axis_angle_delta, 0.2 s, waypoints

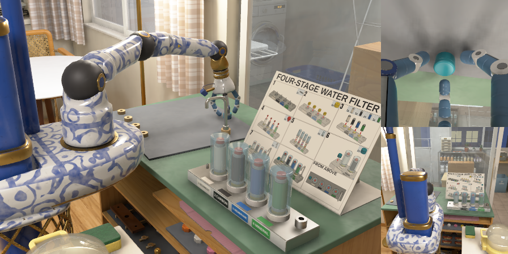R 691 181 31, 15 -9 -99, 53 85 0, 50, tips 0 -32 146, 29 17 147, -29 17 146. Base. Camera -338 -1121 659, 51 77 -38, 83 -55 -1

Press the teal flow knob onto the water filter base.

position: 0.0 0.1 0.0; gripper: 3.9; thumb: 0.0 0.6 -0.2; index: -0.9 -0.5 -0.3; middle: 0.8 -0.5 -0.3
base: 0.0 0.0 0.0
